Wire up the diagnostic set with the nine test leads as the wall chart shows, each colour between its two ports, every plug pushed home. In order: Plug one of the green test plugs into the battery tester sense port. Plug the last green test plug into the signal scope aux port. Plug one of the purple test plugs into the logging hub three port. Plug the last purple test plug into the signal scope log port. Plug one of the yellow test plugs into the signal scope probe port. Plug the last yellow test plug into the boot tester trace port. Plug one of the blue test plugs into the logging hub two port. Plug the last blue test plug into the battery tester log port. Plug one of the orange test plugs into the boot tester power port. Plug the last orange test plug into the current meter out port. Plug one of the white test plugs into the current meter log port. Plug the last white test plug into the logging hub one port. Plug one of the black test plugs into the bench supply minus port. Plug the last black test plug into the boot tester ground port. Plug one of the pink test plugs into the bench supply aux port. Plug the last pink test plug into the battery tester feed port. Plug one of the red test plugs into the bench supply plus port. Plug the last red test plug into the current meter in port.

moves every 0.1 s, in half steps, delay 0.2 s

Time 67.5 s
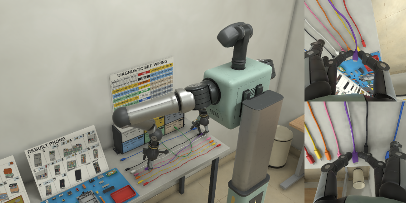C530 R583816676500600501444499583012t500484645i523586642m500513646r477585642e643700687 L488799574482598499509500400009t500515644i523422645m500489646r477422645e463682528

hold
hold
hold
hold
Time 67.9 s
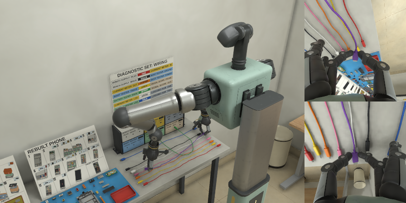C530 R586816677500600501444499583012t500484645i523585642m500513646r477579645e645700687 L488799574482598499509500400009t500515644i523422645m500489646r477422645e463682528

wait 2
R504508501505502506500
R506514502509502511500t500505498i500502499m500492497r500501499
R508512498i500502498m500493497r500502499
R506508499503500499500i500503498r500504498
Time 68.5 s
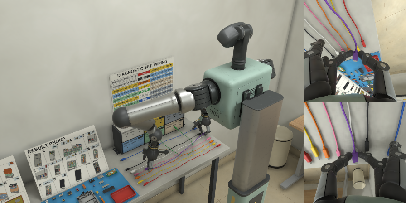C530 R586818677496600504445494584012t500484645i523586642m500513646r477578645e647701687 L488799574482598499509500400009t500515644i523422645m500489646r477422645e463682528

R500506500505502489500i500504497r500504498
R497504498510502478500i500507495m500493498r500504498
R496502499511502473500m500494498
R496500499511500473500r500503499
